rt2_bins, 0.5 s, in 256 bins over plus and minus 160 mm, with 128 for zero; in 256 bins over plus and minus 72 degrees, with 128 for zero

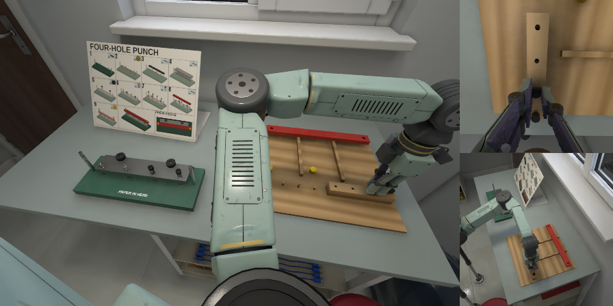R 663 -182 63, 0 0 -100, 96 29 0, 12. Base. Camera 228 35 505, 62 30 -73, 43 -90 0

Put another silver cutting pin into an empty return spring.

0 126 131 162 128 128 128 239 128 128 128
